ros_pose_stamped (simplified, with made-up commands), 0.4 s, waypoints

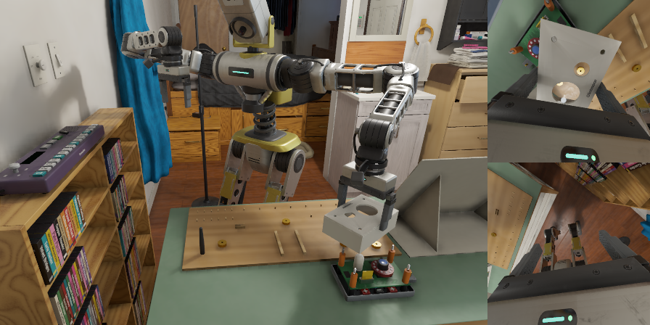R 320 -118 327, 0 0 -100, 0 -100 0, 110. L 319 554 140, 0 -1 -100, -20 -98 1, 105. Base. Camera 1013 748 569, -71 -58 -40, -63 78 0
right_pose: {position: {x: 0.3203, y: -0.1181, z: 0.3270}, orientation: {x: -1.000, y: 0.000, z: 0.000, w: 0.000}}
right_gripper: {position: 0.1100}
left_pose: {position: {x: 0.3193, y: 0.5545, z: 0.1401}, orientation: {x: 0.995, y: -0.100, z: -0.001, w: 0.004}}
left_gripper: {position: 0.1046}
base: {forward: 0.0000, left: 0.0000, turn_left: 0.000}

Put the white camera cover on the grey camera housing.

right_pose: {position: {x: 0.3203, y: -0.1183, z: 0.3268}, orientation: {x: -1.000, y: 0.000, z: 0.000, w: 0.000}}
left_pose: {position: {x: 0.3710, y: 0.6130, z: 0.1452}, orientation: {x: 0.926, y: -0.378, z: -0.001, w: -0.001}}
left_gripper: {position: 0.0960}
